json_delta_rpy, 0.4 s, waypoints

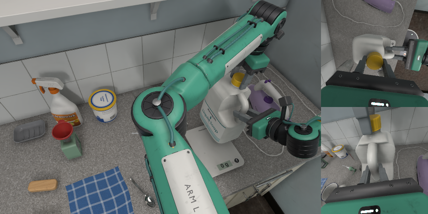R 560 -104 1138, 89 15 -43, 16 -99 -1, 24. L 622 -103 1234, 1 0 -100, -100 6 -1, 46. Camera 251 330 1717, 57 -25 -78, -37 -93 3

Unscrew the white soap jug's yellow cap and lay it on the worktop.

{"right": {"position": {"x": 0.6, "y": 1.1, "z": 1.9}, "rotation": {"roll": -0.5, "pitch": -0.9, "yaw": 0.6}, "grip": 0.00}, "left": {"position": {"x": -3.2, "y": -1.2, "z": 2.5}, "rotation": {"roll": -0.3, "pitch": 0.0, "yaw": 2.2}, "grip": 0.33}}
